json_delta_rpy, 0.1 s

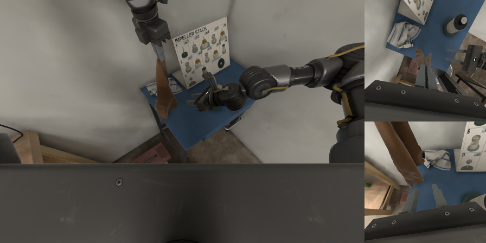R 480 -44 978, 46 61 -65, 79 -61 0, 36. L 540 79 1153, 10 -14 -99, -69 -73 4, 3. Base. Head 0 62. Camera 114 1 1441, 47 0 -88, 0 -100 0

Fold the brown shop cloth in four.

{"right": {"position": {"x": 3.2, "y": -0.7, "z": 1.8}, "rotation": {"roll": 0.0, "pitch": 0.0, "yaw": 0.8}}, "left": {"position": {"x": -0.4, "y": -0.1, "z": 0.3}, "rotation": {"roll": 0.5, "pitch": -0.5, "yaw": -3.6}, "grip": 0.03}}
